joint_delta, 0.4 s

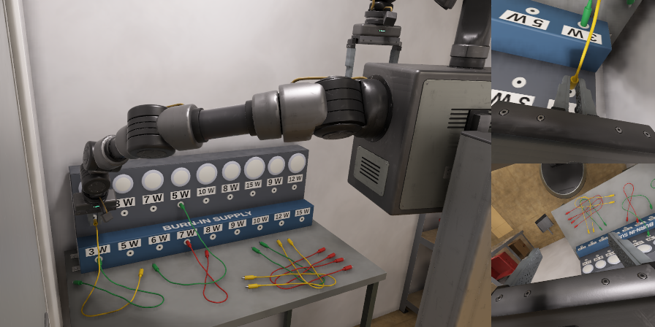R joints 154 -2 -98 103 -56 58 -151, 313 49 634, 0 0 -100, 0 100 0, 110. L joints 60 70 -93 46 -29 14 91, 507 782 158, 49 12 -87, -24 97 1, 12. Torso joints 923. Base. Camera -601 601 712, 92 -23 -32, -23 -97 5

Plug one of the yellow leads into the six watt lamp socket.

R500500501501500500501500 L509485497470491513491489 B500500500
